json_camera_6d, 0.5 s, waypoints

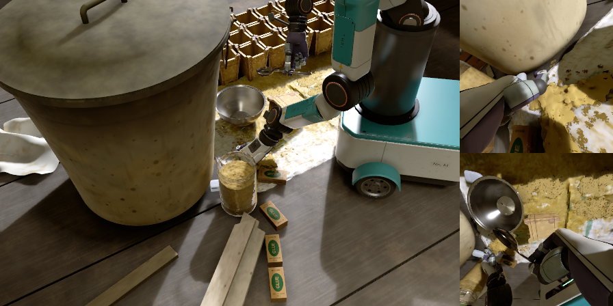R 193 -273 1597, -22 88 -41, 20 45 87, 0, tips 16 41 121, 24 53 121, 7 55 122, -8 29 64, -17 31 56. L 68 53 1587, 7 68 73, 93 -31 20, 11, tips 62 -81 71, 21 -103 119, 4 -112 121, -12 -105 120, -33 -80 107. Camera 1204, -4 -69 -72
{"right": {"position": [0.193, -0.273, 1.597], "rotation": [-0.954, -0.108, 0.281, 0.204, 0.455, 0.867], "gripper": 0.000, "thumb": [0.016, 0.041, 0.121], "index": [0.024, 0.053, 0.121], "middle": [0.007, 0.055, 0.122], "ring": [-0.008, 0.029, 0.064], "little": [-0.017, 0.031, 0.056]}, "left": {"position": [0.068, 0.053, 1.587], "rotation": [-0.364, -0.666, 0.651, 0.929, -0.312, 0.199], "gripper": 0.011, "thumb": [0.062, -0.081, 0.071], "index": [0.021, -0.103, 0.119], "middle": [0.004, -0.112, 0.121], "ring": [-0.012, -0.105, 0.120], "little": [-0.033, -0.080, 0.107]}}

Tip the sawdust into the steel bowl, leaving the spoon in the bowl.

{"right": {"position": [0.192, -0.273, 1.597], "rotation": [-0.954, -0.109, 0.281, 0.203, 0.455, 0.867], "gripper": 0.000, "thumb": [0.017, 0.052, 0.117], "index": [0.022, 0.046, 0.118], "middle": [0.006, 0.052, 0.121], "ring": [-0.008, 0.029, 0.063], "little": [-0.017, 0.031, 0.057]}, "left": {"position": [0.069, 0.038, 1.597], "rotation": [-0.678, -0.510, 0.529, 0.728, -0.564, 0.390], "gripper": 0.011, "thumb": [0.064, -0.081, 0.072], "index": [0.021, -0.103, 0.120], "middle": [0.004, -0.111, 0.121], "ring": [-0.012, -0.104, 0.120], "little": [-0.033, -0.080, 0.107]}}
